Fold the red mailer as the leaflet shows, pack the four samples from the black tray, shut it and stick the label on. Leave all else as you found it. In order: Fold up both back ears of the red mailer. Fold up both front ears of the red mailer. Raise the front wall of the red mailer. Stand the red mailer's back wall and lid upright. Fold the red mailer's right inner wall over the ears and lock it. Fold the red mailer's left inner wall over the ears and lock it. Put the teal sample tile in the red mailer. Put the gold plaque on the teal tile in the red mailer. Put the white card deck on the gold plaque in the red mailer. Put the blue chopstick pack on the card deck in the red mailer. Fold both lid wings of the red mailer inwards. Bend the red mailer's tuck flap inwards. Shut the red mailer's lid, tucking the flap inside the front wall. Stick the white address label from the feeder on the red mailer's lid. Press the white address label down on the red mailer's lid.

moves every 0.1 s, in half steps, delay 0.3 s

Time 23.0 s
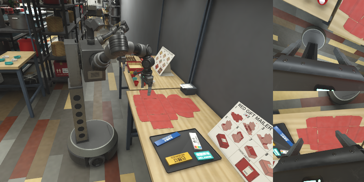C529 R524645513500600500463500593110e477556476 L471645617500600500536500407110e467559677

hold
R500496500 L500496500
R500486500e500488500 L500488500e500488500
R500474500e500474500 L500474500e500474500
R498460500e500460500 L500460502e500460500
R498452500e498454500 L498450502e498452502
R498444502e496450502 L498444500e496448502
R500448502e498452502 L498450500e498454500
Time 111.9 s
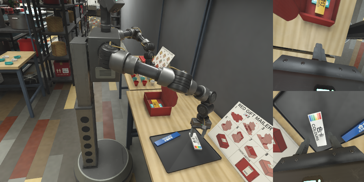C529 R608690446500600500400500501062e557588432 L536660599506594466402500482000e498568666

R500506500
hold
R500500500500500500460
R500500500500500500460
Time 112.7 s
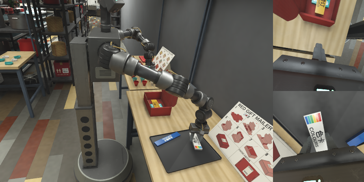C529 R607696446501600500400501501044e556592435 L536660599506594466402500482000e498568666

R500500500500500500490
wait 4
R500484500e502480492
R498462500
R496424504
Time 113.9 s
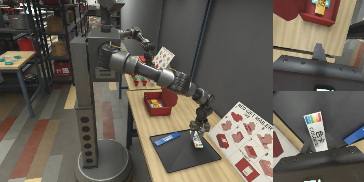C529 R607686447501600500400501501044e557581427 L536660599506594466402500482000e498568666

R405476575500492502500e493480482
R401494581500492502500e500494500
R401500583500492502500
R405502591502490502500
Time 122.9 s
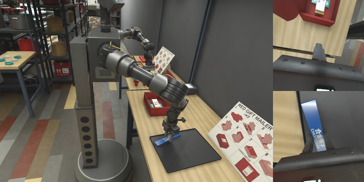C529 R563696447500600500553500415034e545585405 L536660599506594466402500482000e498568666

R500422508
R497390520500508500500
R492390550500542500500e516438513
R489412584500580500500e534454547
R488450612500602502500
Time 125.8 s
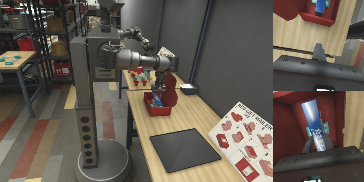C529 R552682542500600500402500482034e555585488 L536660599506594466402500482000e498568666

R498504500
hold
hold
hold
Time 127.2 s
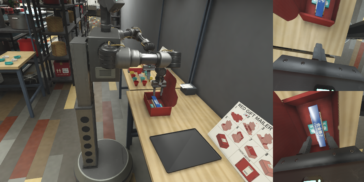C529 R552662540501600501402501482045e558566483 L536660599506594466402500482000e498568666

R520436393512500504500e505450360 L524394457506500500500
R530440397512500504500 L542404453510500502500
R557454416512500502500 L573438461516500505500
R588472437512500502500 L601474474520500505500
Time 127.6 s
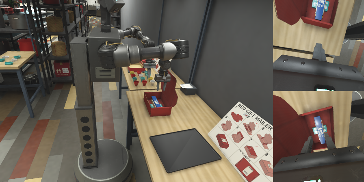C529 R555646523500600507402501482040e561551459 L537649595506594467402500482005e501560664

R609492460508500502500 L619498482518500505500
R615504476506500502500 L617506486514500502500e577484409
R574506491 L572508493508500500500e546492442
L528502499504500498500
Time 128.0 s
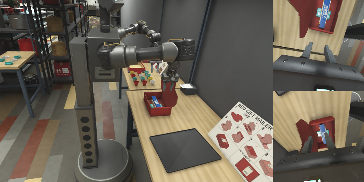C529 R568638507498599516402501482040e559549440 L553638588504597478402500482040e517551648

R498498502
hold
hold
hold
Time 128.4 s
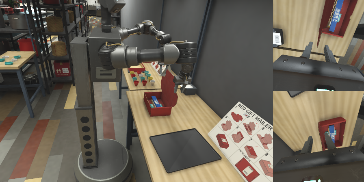C529 R581639505497598517402500482040e559550440 L566639586502598483402499482040e523550640

hold
R502502500 L502502498
R500502500
L500500500
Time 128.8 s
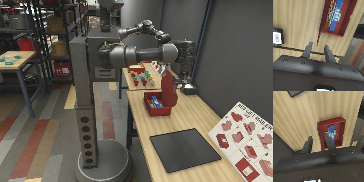C529 R581639505497598517402501482040e559550440 L566638586503598483402500482040e523550640

hold
hold
hold
R500526500500502500500 L500526500500498500500
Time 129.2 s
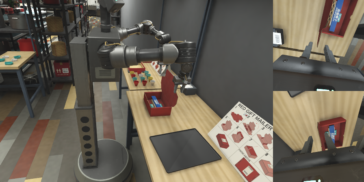C529 R581639505498598517402501482040e559551440 L566639586503598483402500482040e524550640

R500550500500506500490 L500552500500498500490
R500556498 L500558500
R502540500500502500460e504522506 L502540498500500500460
R500522498e502510506 L500520498
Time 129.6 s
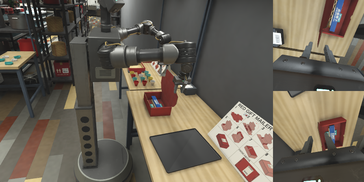C529 R581642505498598517402501483040e560554441 L566642586503598483402500481040e524554640

R498506500e500498500
Re500500502
R498500500500504500500 L500498500500496500500
R494500500500520500500 L494500498500480500500
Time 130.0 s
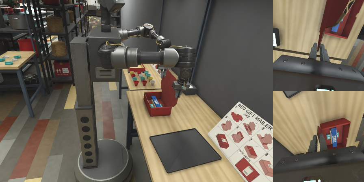C529 R582649505497598517401500484003e560557441 L567649586503598483402500481003e525557639

R484500499500540498500 L484500493500460500500
R472500501500564498500 L472498487500434500500
R462500507500582500500e500510492 L467498481500416500500e496506506
R460498513500594500500e502506510 L467498473500402500500e508502490
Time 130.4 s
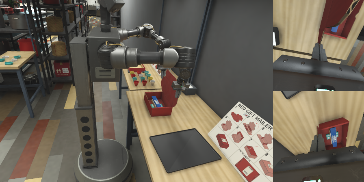C529 R581649505499598517400500493002e560558440 L566649586505599483404500472002e524558641

R461498521500598500500e505506530 L471498467500400502500e521500473
R465500527500598502500e508506548 L477498463500400502500e529500459
R471500533500588502528e508504560 L483500461500412502528e536498443
R468502543500558500500e506502568 L486500449500442502500
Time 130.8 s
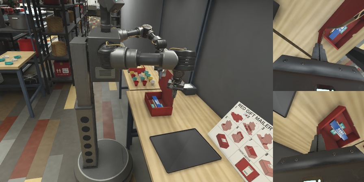C529 R573649507510598515413501550002e560560441 L559649582515598489437501422002e525559639

R466504553 L488502440
R474502547500504500500 L494500446
R489500536 L501500462
R497500520 L503500478
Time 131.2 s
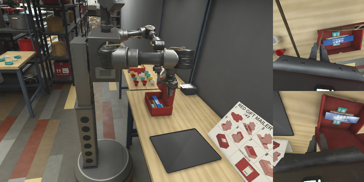C529 R567650514516598509449501586028e562561453 L556649573518598498483500401025e532560628

R498500506 L500500494
R500498488 L496498512
R503498472500496500500 L493498528498502500500
R509498462500484500500 L497498538498516500500
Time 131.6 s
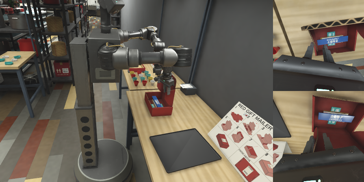C529 R565650520516598508450501586030e562561458 L556649567517598498483501401030e534560624

R513496460500470500500 L499496540500530500500
R513482466500458502500 L501482536500542500500
R511460476500454502470 L503462526500544500500e475468537
R502428490500464500500 L503446516500530500500
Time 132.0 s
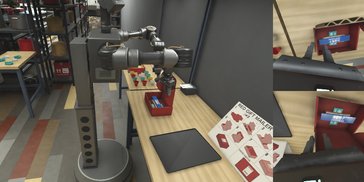C529 R566650514515598510444501583030e562561450 L556649572517598496476500403030e530560632

R494408504498472500500e488418498 L504442510502516500536
R489404524492460502500e485404529 L510458512502524500500
R492408546486440504500e480394561 L519474519502542502500
R496422566484430505500e477410585 L525492525504554502500
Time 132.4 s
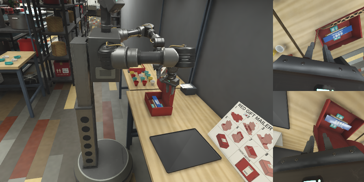C529 R568639510512598513423500564019e560551444 L556641577515598492453500412030e526553637

R503430580484428503500e474426601 L529498527504560502500
R517446583486428504500 L527502525504562502500
R531462579486432504500 L525500523504562502500
R544494570490448504500 L525498521504564502500
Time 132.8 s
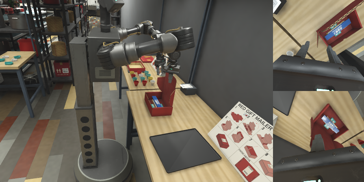C529 R566622520505600508404502527000e555532460 L560636581512599490429501430066e524550639

R546524556494470502500 L525502523504564500500
R533534531498486500500 L523510519504562500500e509490484
R516528511 L522520513506562500500
R498514496 L512526502506560502500
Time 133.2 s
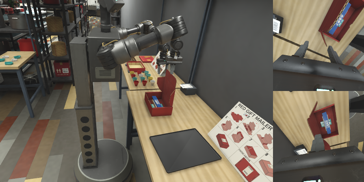C529 R573616536500600500401500485000e551531481 L565636586505599488406501467066e525550638

R484508491 L504534492504554502500
R470510489 L502546488502534500500
R458516489 L504554486
R443528484 L502540490
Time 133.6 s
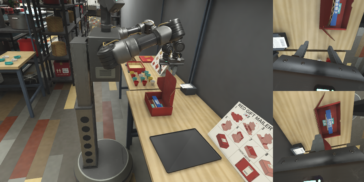C529 R575620539500600500402500481000e552533483 L569641588499600491400500510066e528550633

R431540484e511512478 L502516494500500500500
R431558484
R444574486
R470588491
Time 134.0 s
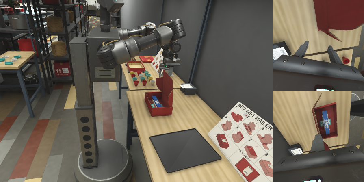C529 R566622537501600500402501481000e553533479 L569649586498600491402500520066e530555631

R490588494
R506578498
R514562498
R512536498
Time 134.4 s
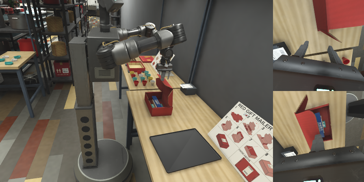C529 R556635535500600500402500481000e556542479 L569649586498600491402500520066e530555631

R504514496
R492482496
R484454493e492460492
R494422494e486438488
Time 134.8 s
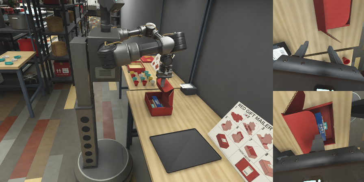C529 R558645535500600500402500481000e557548480 L569649586498600491402500520066e530555631

R512404490500498500540e485430477
R537420467502490500540e492444452
R558450440504482502540e501464428
R571478416504478504540e507486414
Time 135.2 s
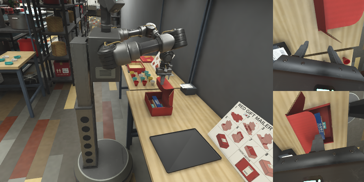C529 R557634534501600500402501481000e555538477 L569650586498600491402500520066e530555631

R577490411506476502537e505492414
R575508411506476502500
R569522420504476502500
R554556442504476502500
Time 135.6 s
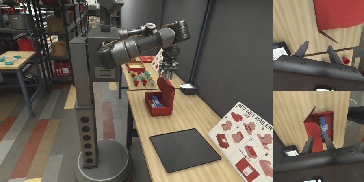C529 R568625522499600503405500469051e555533461 L569649586498600491402500520066e530555631

R539588465504476500500
R525608485504482500500
R516606497502488500500e518568513
R506572502e511546514
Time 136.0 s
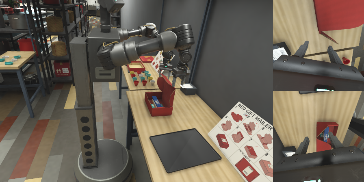C529 R581632508496600506412500453066e558540452 L569649586498600491402500520066e530555631

Re504516506
R498500502
hold
hold
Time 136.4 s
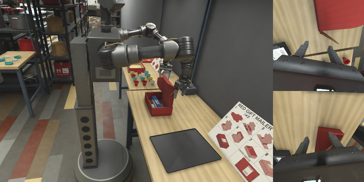C529 R584650506495600507416500446066e561550454 L570649586498600491402500520066e530555631

hold
hold
R498498502 L498498502
R496496502
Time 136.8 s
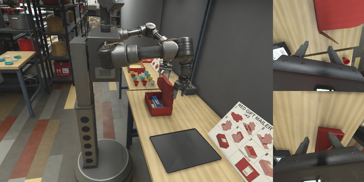C529 R584650506496600507416500447066e560550454 L569649586498600491402500520066e530555631

L496498500
hold
hold
hold
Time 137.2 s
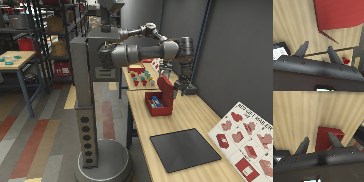C529 R584649507496600507415500447066e560550454 L569649586498600491402500520066e530555631

R490502508500498500500 L492500488
R477502517 L483502475500498500500
R469502525 L477502467
R469500525 L479502465
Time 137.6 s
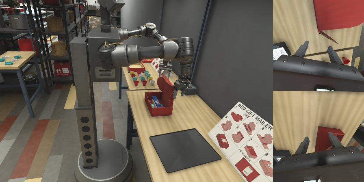C529 R583649507496600507416500446066e560550454 L568649585498600491402500520066e530555631

R473502527 L485500463
R479500529 L491500464
R485500529 L497500466e511498478
R487500528500498500500 L499500470500502500500e511494476
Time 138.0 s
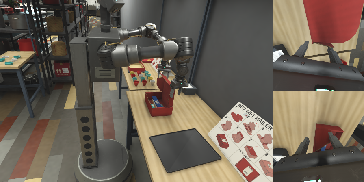C529 R577650512496600507416501446066e561550457 L565650578498600492402500519066e532555628

R481500521500484496500 L491498474502516496500
R473500515500472490500 L481498477502528490500
R468504505502478488500 L471504483502522488500
R462512499502490486500e498494496 L464512489502508486500
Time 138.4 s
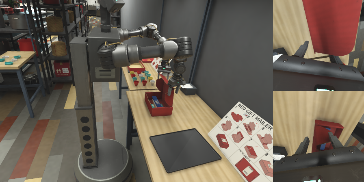C529 R574650518497600507418501442066e560550461 L564650572499600492403501523066e534555624

R460522493505500480500 L460522491505500480500
R458530493505502472500 L458530493505500472500
R460536491507500470500 L458536495505500470500
R464538489505500476500 L460538497505500476500
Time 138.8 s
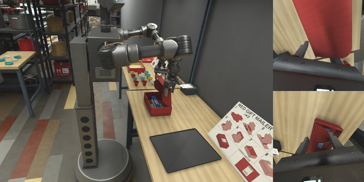C529 R567652518507599508425511434066e560549461 L557652570509599495406510533066e533556625

R468530487500500500500 L464532499500500500500
R470522487495500524500 L466526501495500526500e498512508
R476516491495500534500 L474520503495500536500e496506512
R480514493495500530500 L478518501495500532500
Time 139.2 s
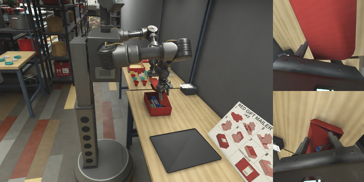C529 R559659515521597511427522435066e561554462 L549658568523597497409523533066e534561624

R488510496497500518500 L486512500497500520500
R494502500498500508500 L494504500
R498500500
hold
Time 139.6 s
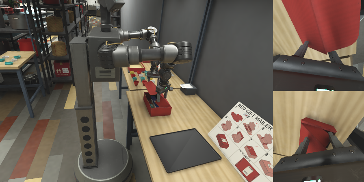C529 R556662514502600508425506434066e562557459 L545662569504600493406506533066e534562626

hold
R500500500
L498494502
L494460508
L488424510500498500460
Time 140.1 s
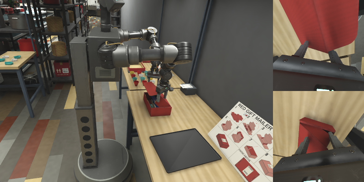C529 R555662514501600507425505434066e562557460 L545662568503600493406505533066e534562625

L474420489500490500460
L459442461500480502460
L452472432500470504460e522474441
L449494416500460506460
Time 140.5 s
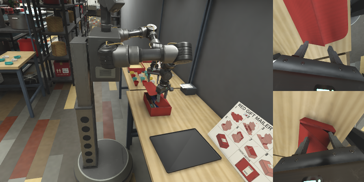C529 R556662514501600507425505434066e562556460 L542650569503600493405505530056e532554627

R496508498 L445508410500456506473
R490512498500498500500 L447514412498454504500
R486516498500498502500 L455540424498458504500
R488514498498498504500 L468562445498464504500
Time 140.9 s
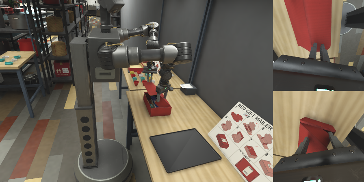C529 R556662514501600507425506435066e561557459 L532647554502600494400503505000e537552612

R492510500498500504500 L485558469498478504500
L502538490
R498506500 L512530502
R498506500 L516534505
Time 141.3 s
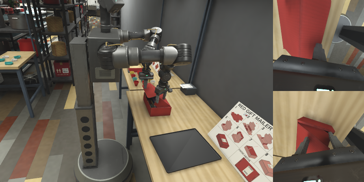C529 R554664514500600507425505434066e562559460 L525657542501600494402500481000e542562598

R498506500 L520536507
R498506500e500502504 L526534507e500518506
R496508500e500504506 L530532507e498516506
R494510498e500506506 L530528507
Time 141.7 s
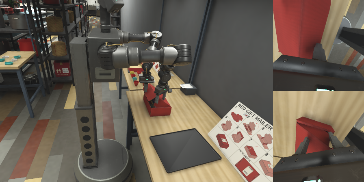C529 R553665514500600507425505434066e562559460 L528664542501600493402499480000e542568600

L520518505
R496506500
hold
hold
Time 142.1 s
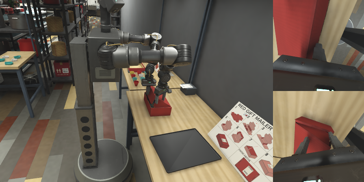C529 R552666513500600507425505434066e562560460 L532669543501600493402499480000e541571601

R496508500500504502500 L504508502500504498500
R492514500500508502500 L506520506500508498500
R490520500498508502500 L502530506500508500500
R492522498496498500500 L494528508
R500526494494472498500 L471500533
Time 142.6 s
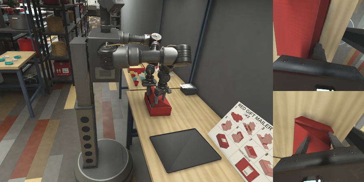C529 R552667513500600507424505436066e562561460 L533671544501600493402500482000e541573601

R508528490494442498500 L456466566
R516528491494416496500e500524508 L462458599
R524528493494400496500e502526506 L484468618500500500530e464462617
R528528499494394496500e500530510 L506478624e450464624
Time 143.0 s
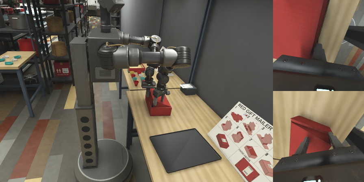C529 R551671513500600506431504428066e562564462 L530673548501600493401499485000e540573608

R528526503494400498500e499526516 L524482623500500498500
R518518505494434498500 L548490608498500492500
R510512502496468498500 L577494597497502484500
R504506500498490498500 L597500579493504472500
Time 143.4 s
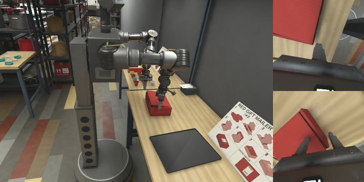C529 R556676512500600502493502400066e562569463 L527666572501600493401500485012e530566632

R502500500500498500462 L612504566491504464500e439516572
R502474508500500500500 L620506558491504458500e442524558
R503450520 L624504554490504456500e444532550
R504450544 L624504556490504456500e448534546
